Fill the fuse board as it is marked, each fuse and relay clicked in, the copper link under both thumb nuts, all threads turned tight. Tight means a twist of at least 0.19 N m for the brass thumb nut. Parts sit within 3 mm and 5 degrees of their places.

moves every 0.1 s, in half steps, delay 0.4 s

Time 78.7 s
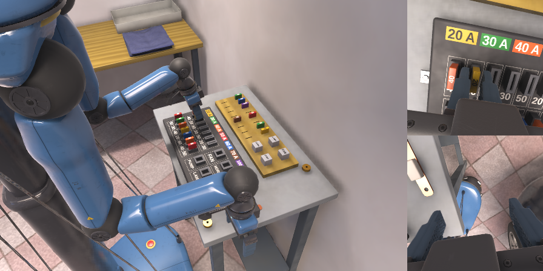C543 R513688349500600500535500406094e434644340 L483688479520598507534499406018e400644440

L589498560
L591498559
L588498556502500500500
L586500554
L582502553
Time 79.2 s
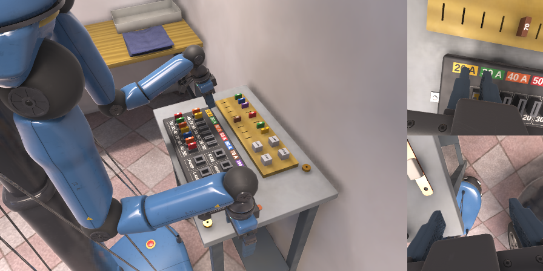C543 R512688349500600500535500406094e434644340 L495682487520598507534499406018e415643448

L568512546
L552522535
L533528522
L514528509
L502518502
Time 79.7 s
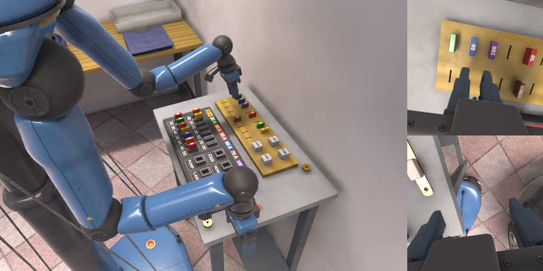C543 R512688349500600500535500406094e434644340 L522682504519598507534500406018e439635461

hold
hold
hold
L500512500
L502524502
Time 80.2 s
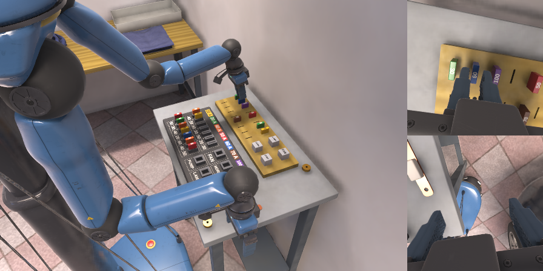C543 R512688349500600500535500406094e434644340 L528689508520598507534500406018e446630466

L502526502
L500522500
L500516500
L500510500
hold
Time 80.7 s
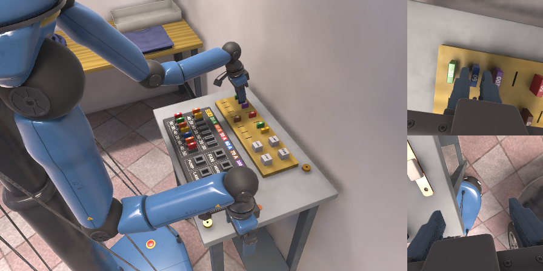C543 R513688349500600500535500406094e434644340 L528692508520598507534500406018e447630466

hold
L500498500500500500482
hold
hold
hold
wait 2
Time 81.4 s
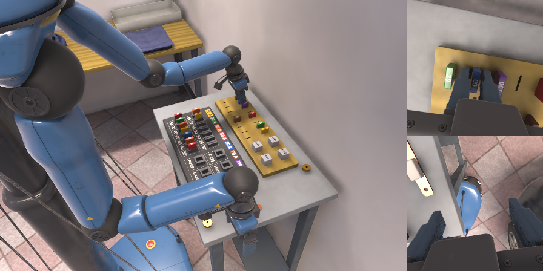C543 R512688349500600500535500406094e434644340 L528695508520598507534500406018e447629466

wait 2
L498480498
L498456498
L490434492
L476424480
L453440460
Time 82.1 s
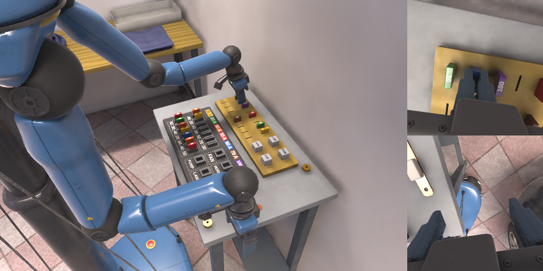C543 R513688349500600500535500406094e434644340 L528695508520598507534500406008e447629466

L433466442
L421486432
L419496430
L419502430
L419502430
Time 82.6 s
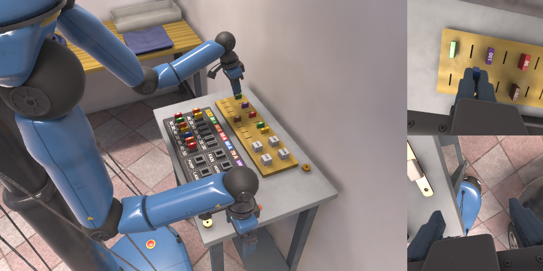C543 R513688349500600500535500406094e434644340 L521678502520598508534500406008e441633462

L421502432
L426506435
L436514445
L451522459
L473528475
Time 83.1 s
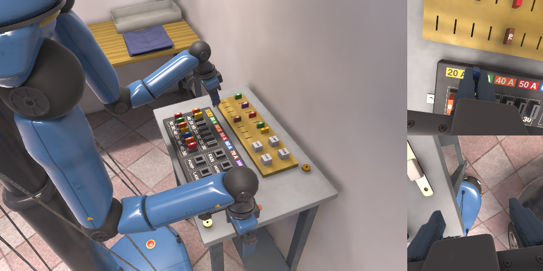C543 R512688349500600500535500406094e434644340 L499677483520598508534500406008e419643449

L490528490
L498518498
hold
hold
hold
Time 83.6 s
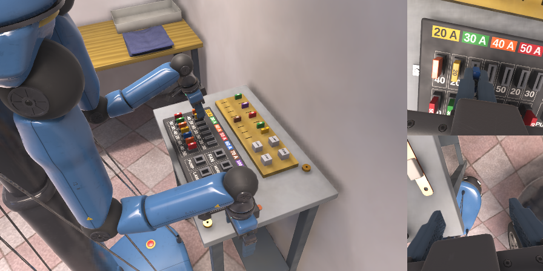C543 R512688349500600500535500406094e434644340 L485682472520598507534500406008e402644441

L498504498
L500510500
L500516500
L500518500
L500516500
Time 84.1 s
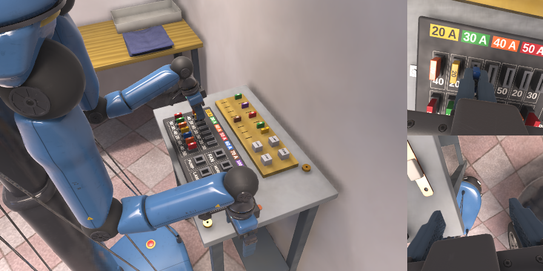C543 R512688349500600500535500406094e434644340 L485684472520598507534500406008e401644441

L500516500
L500518500
L500518500
L500522500
L500526500
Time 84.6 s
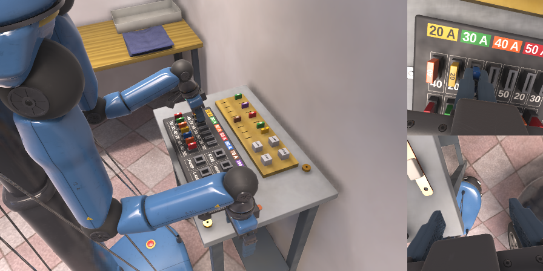C543 R512688349500600500535500406094e434644340 L485687472520598508534500406008e400644441

L500528500
L500532500
L500536500
L500538500
L500532500
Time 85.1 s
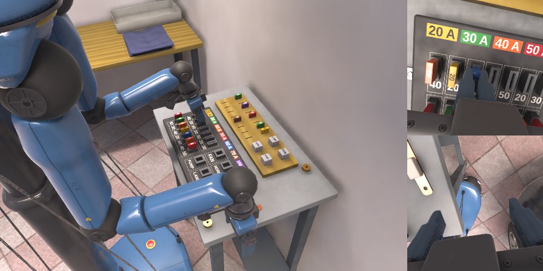C543 R512688349500600500535500406094e434644340 L485687472521597508534501406008e400644440

hold
hold
L500516500
L500504500496500503510
L500502500
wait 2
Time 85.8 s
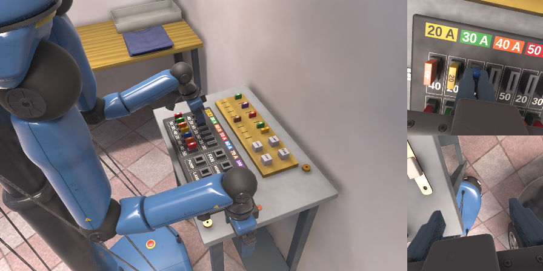C543 R512688348500600500535500406094e434644340 L485689472521597508534501406008e400644440

L498496498
hold
hold
hold
hold
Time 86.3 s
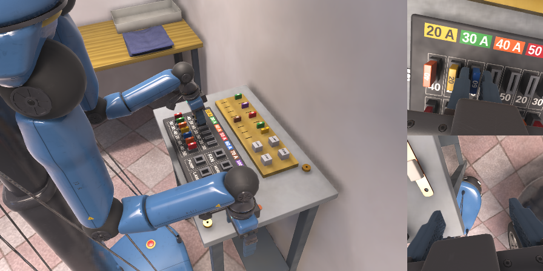C543 R513688349500600500535500406094e434644340 L485689472520598507534500406018e400645440

hold
L500480500
L506464499
L536468497
L568480495
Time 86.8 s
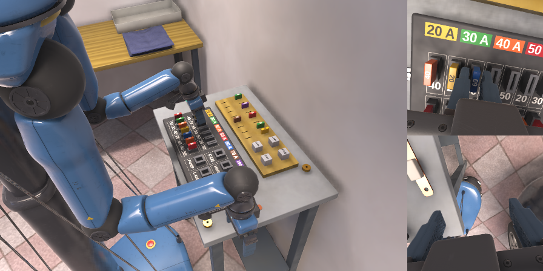C543 R513688349500600500535500406094e434644340 L485689472520598507534500406018e400644440

L589490495
L597498495
L597500493
L597498493
L597498493
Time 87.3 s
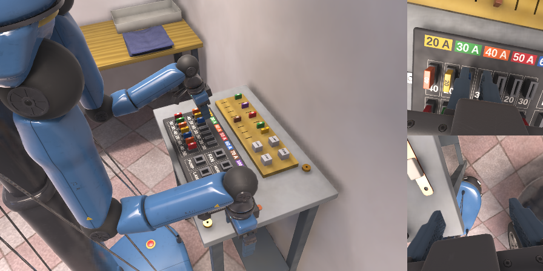C543 R512688349500600500535500406094e434644340 L493682471520598507534500406018e408644443

L597498493
L592500492
L586504493
L571514496
L550522496
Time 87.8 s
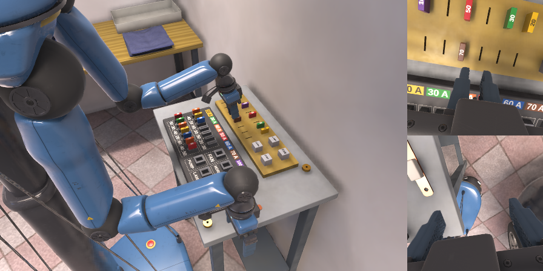C543 R513688349500600500535500406094e434644340 L517682470519598507534500406018e432639448

L528526497
L510524500
L502516500
hold
L500500500
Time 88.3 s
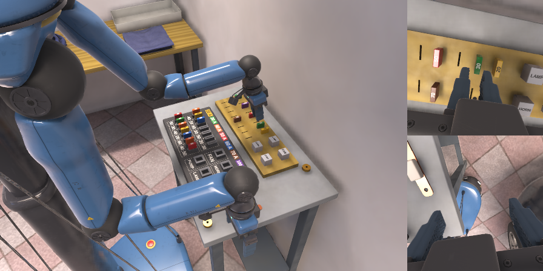C543 R513688349500600500535500406094e434644340 L540684468519598507534500406018e451630450

hold
L500502500
L500512500
L500520502
L500524502
L500524500
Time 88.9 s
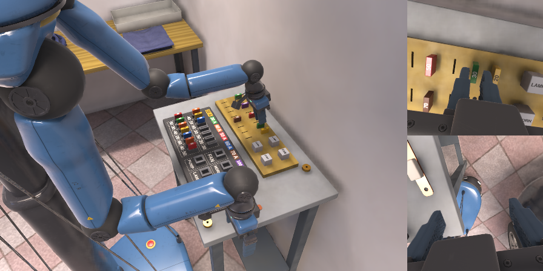C543 R512688349500600500535500406094e434644340 L543689467520598507534500406018e453629450

L500516500
L500508500
L500504500
hold
hold
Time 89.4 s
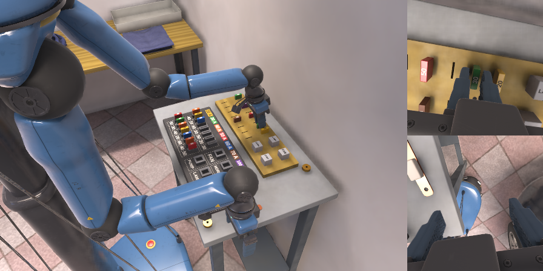C543 R512688349500600500535500406094e434644340 L543694468520598507534500406018e453629450

L500498500500500500482
hold
hold
hold
hold
hold
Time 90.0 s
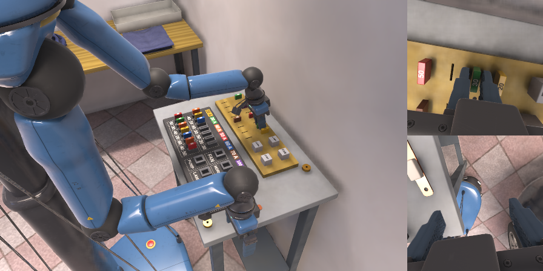C543 R512688349500600500535500406094e434644340 L543695468520598507534500406018e453629450

L500480500
L498456498
L485434499
L469424498
L440440497
L413466495
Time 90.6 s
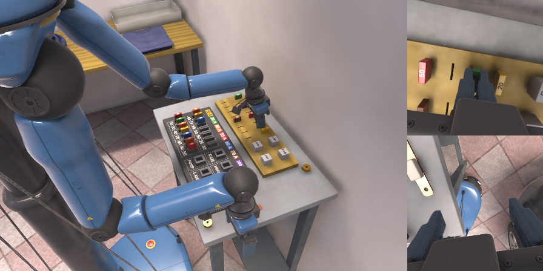C543 R513688349500600500535500406094e434644340 L543693468520598507534500406008e453629450

L399486493
L395496494
L393502495
L393502495
L397502494
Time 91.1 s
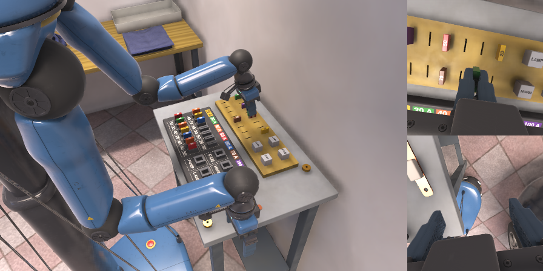C543 R513688349500600500535500406094e434644340 L531678467520598507534499406008e442635449

L403506495
L420514495
L438522496
L463528497
L485528499
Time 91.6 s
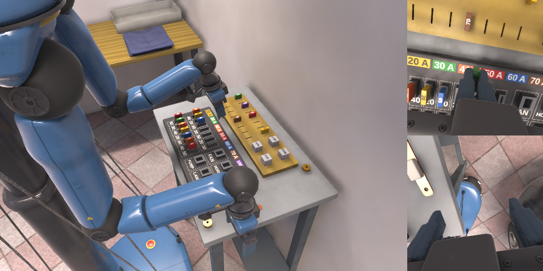C543 R512688349500600500535500406094e434644340 L502677466520598507534499406008e416643445

L496518501
hold
hold
hold
L500504500
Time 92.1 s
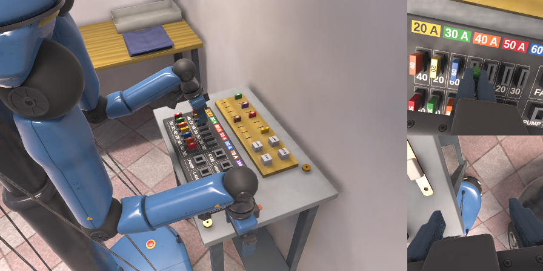C543 R512688349500600500535500406094e434644340 L488683465520598507534500406008e401644441

L500510500
L500516500
L500518500
L500516500
L500516500
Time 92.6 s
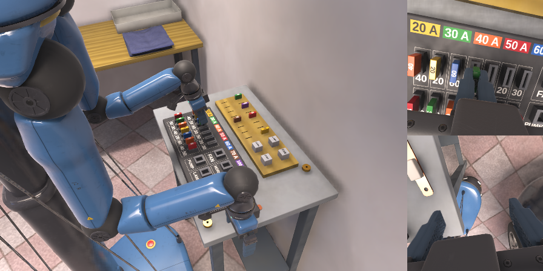C543 R512688349500600500535500406094e434644340 L488684465520598507534500406008e401644441

L500518500500500502500
L500518500
L500522500
L500526500
L500528500
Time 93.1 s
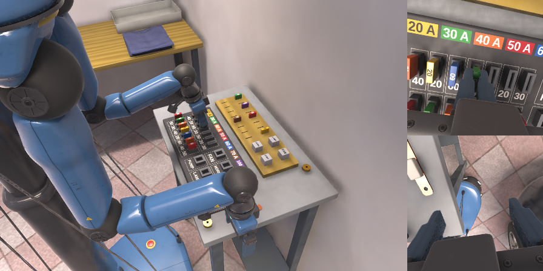C543 R512688349500600500535500406094e434644340 L488687465520598507534500406008e400644441

L500532500
L500536500
L500538500
hold
hold
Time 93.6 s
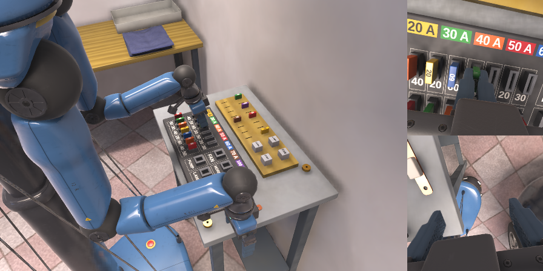C543 R512688349500600500535500406094e434644340 L488687465521598508534501406008e400644441

L500516500
L500504500498500502510
L500500500
hold
hold
hold
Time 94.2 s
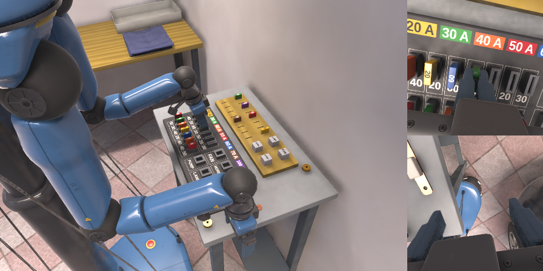C543 R512688349500600500535500406094e434644340 L488688465520598508534500406008e400645441

L500500500
hold
hold
hold
L502478500
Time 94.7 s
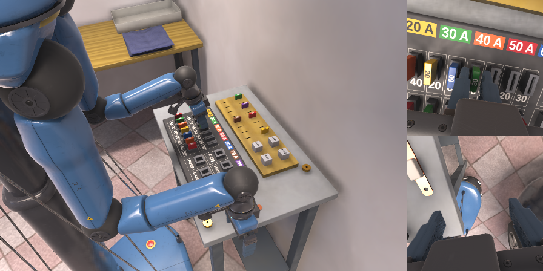C543 R512688349500600500535500406094e434644340 L488688465520598507534500406018e400645441

L509460502
L540468515
L571482529
L591492537
L598498540
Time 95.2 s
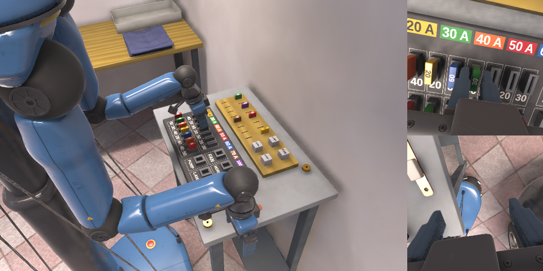C543 R512688349500600500535500406094e434644340 L488687465519598507534500406018e401644441

L598500540
L595498538
L593498537
L589502536
L575512530
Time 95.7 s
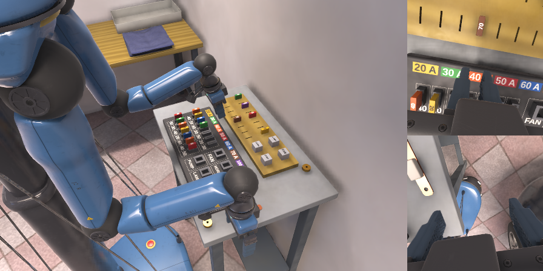C543 R513688349500600500535500406094e434644340 L507682472519598507534500406018e421643447

L558524523
L533530514
L515526505
L502516500
hold
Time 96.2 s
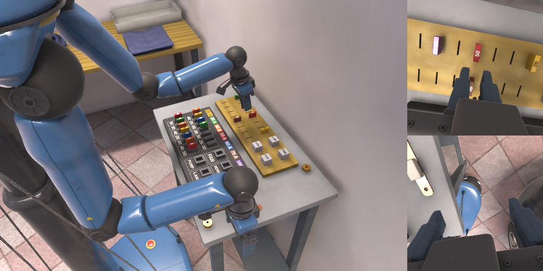C543 R512688349500600500535500406094e434644340 L532683482519598507534500406018e445633454

hold
L500500500
hold
hold
L502502502
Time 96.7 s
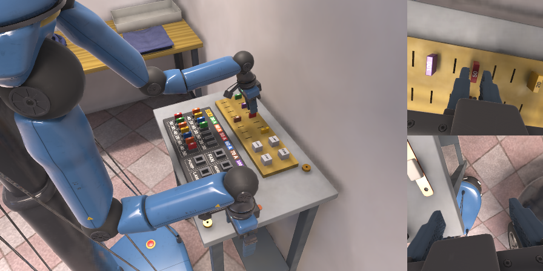C543 R512688349500600500535500406094e434644340 L537688484519598507534500406018e449631456

L502504502
L502512502
L500520500
L500524500
L500524500
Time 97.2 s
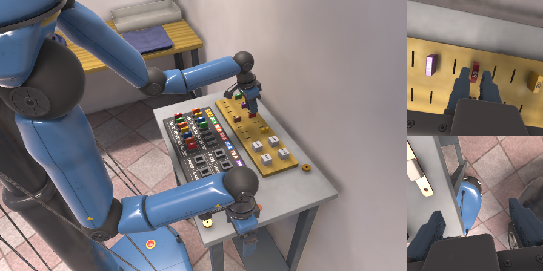C543 R513688349500600500535500406094e434644340 L537689484519598507534500406018e449631456

L500516500
L500508498
hold
hold
L498500500500500500482
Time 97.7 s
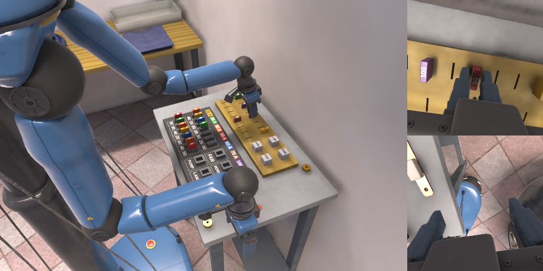C543 R513688349500600500535500406094e434644340 L537694484519598507534500406018e450630456

hold
hold
hold
hold
hold
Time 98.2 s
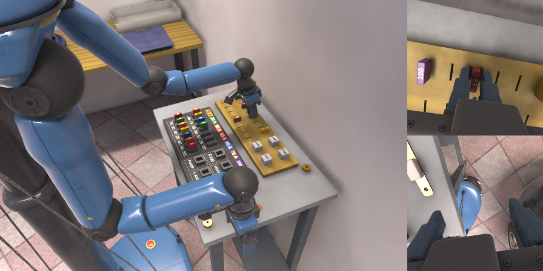C543 R512688349500600500535500406094e434644340 L537695484519598507534500406017e450630456

L500478500
L498456500
L491436494
L477426486
L451440471
L426464457
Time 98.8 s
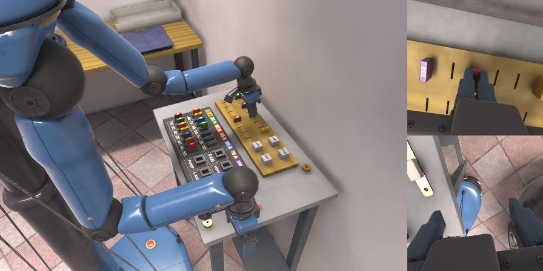C543 R513688349500600500535500406094e434644340 L537692484520598507534500406008e449630456

L413484452
L408496449
L408500447
L410502448
L413504450
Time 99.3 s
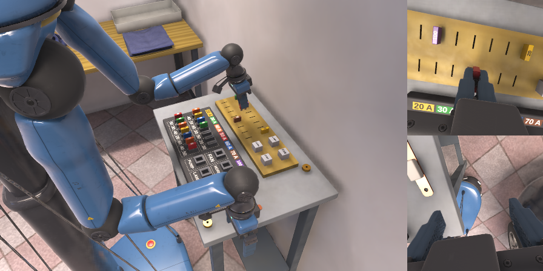C543 R513688349500600500535500406094e434644340 L525677477520598508534500406008e440636452

L417506453
L431514461
L447522470
L470526483
L489526494
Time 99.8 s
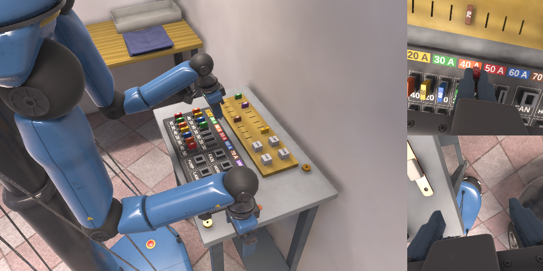C543 R512688349500600500535500406094e434644340 L500677463520598508534500406008e416643444

L498518498
hold
hold
hold
L498504500
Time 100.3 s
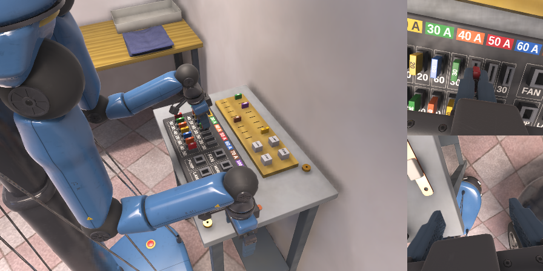C543 R512688349500600500535500406094e434644340 L490683458519598507534500406008e402644441

L498510500
L500516500
L500520500
L500516498
L498516500
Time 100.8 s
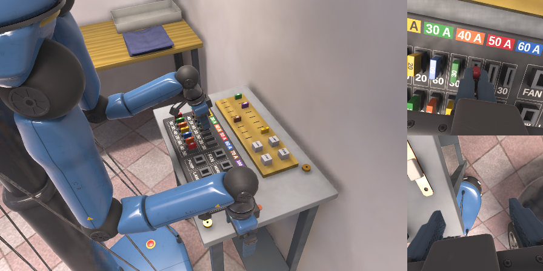C543 R512688349500600500535500406094e434644340 L490685458519598507534500406008e402644441

L498518500
L498520500
L498522500
L498524500
L498528500
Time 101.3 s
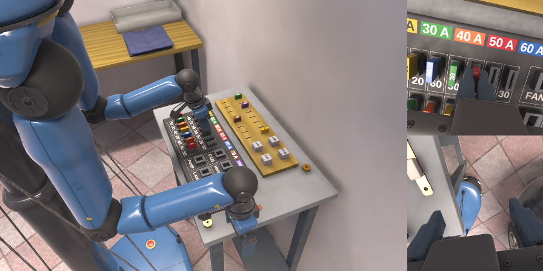C543 R512688349500600500535500406094e434644340 L490687458520598508534500406008e401644441

L498532500
L498536500
L498538500
hold
hold
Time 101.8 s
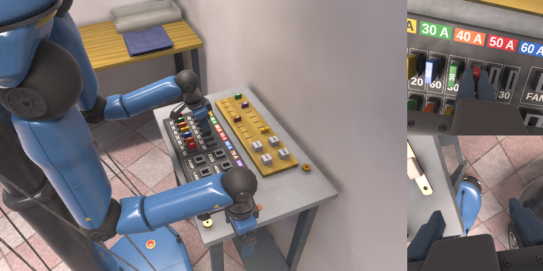C543 R512688349500600500535500406094e434644340 L490688458521597508534500406008e401644441

L498516500
L498504500498500502510
L498500500
L498500500498500502500
hold
